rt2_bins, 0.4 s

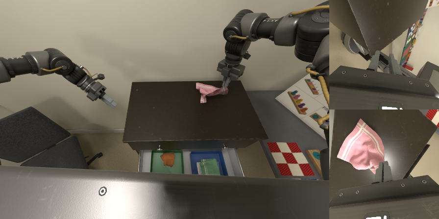R 613 -302 556, -13 -12 -98, -74 -65 18, 2. L 473 275 533, -30 -68 -66, -26 -61 75, 26. Base. Camera 120 3 1051, 54 2 -84, 4 -100 0

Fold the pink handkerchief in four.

0 125 142 166 126 131 130 254 128 113 130 106 120 111 195 128 128 128
